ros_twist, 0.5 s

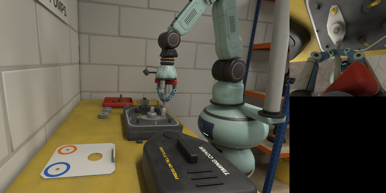R 327 61 1006, 0 0 -100, -58 -81 0, 6, tips 0 -11 146, 10 5 145, -10 5 145. Base. Camera 547 748 1161, -18 -96 -21, -98 17 5

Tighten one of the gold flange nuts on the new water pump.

twist: {linear: {x: 0.000, y: -0.001, z: 0.021}, angular: {x: 0.01, y: -0.01, z: -0.56}}
gripper: {position: 0.003}
thumb: {thumb_x: 0.000, thumb_y: 0.000, thumb_z: 0.000}
index: {index_x: 0.000, index_y: 0.000, index_z: 0.000}
middle: {middle_x: 0.000, middle_y: 0.000, middle_z: 0.000}
cmd_vel: {linear: {x: 0.000, y: 0.000}, angular: {z: 0.000}}
